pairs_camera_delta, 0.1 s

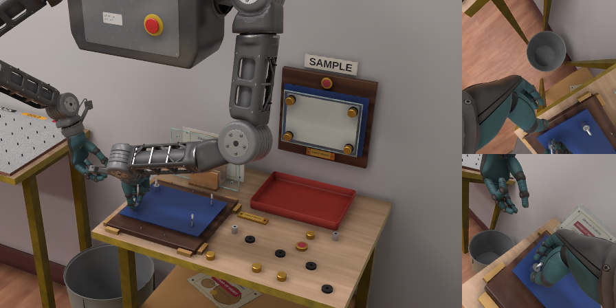R -271 135 1786, -1 87 50, 18 -49 86, 25, tips 15 27 124, 24 67 126, 6 67 125, -10 40 66. L -372 49 1865, 78 63 -8, 47 -66 -59, 30, tips 15 -24 125, 24 -69 125, 6 -70 126, -10 -40 66. Base. Camera 1025, 1 -88 -47

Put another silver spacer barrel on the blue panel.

R: position x=+7 y=-16 z=-10 rotation rx=+0.0 ry=+0.9 rz=+0.5 grip=+2 thumb thumb_x=-1 thumb_y=-1 thumb_z=+0 index index_x=+0 index_y=+0 index_z=+0 middle middle_x=+0 middle_y=+1 middle_z=+0 ring ring_x=+0 ring_y=+0 ring_z=+0 | L: grip=-1 thumb thumb_x=+0 thumb_y=+0 thumb_z=+0 index index_x=+0 index_y=+1 index_z=+1 middle middle_x=+0 middle_y=+0 middle_z=+0 ring ring_x=+0 ring_y=+0 ring_z=+0 | base forward=+0 left=+0 turn_left=+0.0
